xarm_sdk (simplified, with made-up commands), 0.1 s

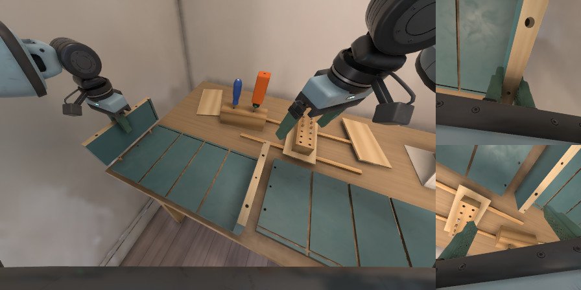R 467 -196 217, 16 7 -99, -35 94 1, 110. L 573 310 115, 1 0 -100, 42 91 0, 18. Base. Head 0 50. Camera 221 0 446, 64 0 -77, 0 -100 0
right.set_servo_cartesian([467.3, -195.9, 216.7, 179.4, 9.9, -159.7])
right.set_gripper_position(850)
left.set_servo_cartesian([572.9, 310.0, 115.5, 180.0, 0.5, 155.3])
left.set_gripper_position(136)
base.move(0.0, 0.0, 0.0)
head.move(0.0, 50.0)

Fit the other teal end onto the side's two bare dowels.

right.set_servo_cartesian([467.2, -195.9, 216.7, 179.4, 9.9, -159.7])
left.set_servo_cartesian([573.0, 309.0, 115.6, 180.0, 0.6, 155.3])
left.set_gripper_position(0)
base.move(0.1, 0.1, 0.0)
